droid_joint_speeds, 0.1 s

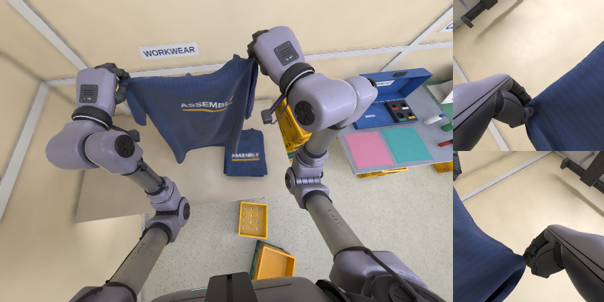R joints 39 8 127 -157 80 165, 567 -119 733, 76 7 -64, 57 40 72, 0, tips 12 52 119, 21 57 126, 5 56 125, -11 51 122, -29 52 109. L joints 28 -8 134 0 -76 -13, 568 235 686, 77 0 -64, -64 12 -76, 0, tips 15 -48 121, 22 -60 126, 5 -58 125, -11 -53 122, -29 -54 109. Torso joints 799. Base. Camera 215 -6 1006, 36 -4 -93, -11 -99 0

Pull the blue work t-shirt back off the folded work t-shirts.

[0.01, 0.04, -0.01, 0.03, 0.00, 0.01, 1.00, 0.000, 0.000, 0.000, 0.000, 0.000, 0.000, 0.000, 0.000, 0.000, 0.000, 0.000, 0.000, 0.000, 0.000, 0.000, 0.00, -0.05, -0.01, -0.03, 0.01, -0.03, 1.00, 0.000, 0.000, 0.000, 0.000, 0.000, 0.000, 0.000, 0.000, 0.000, 0.000, 0.000, 0.000, 0.000, 0.000, 0.000, 0.000, -0.080, 0.102, 0.08]
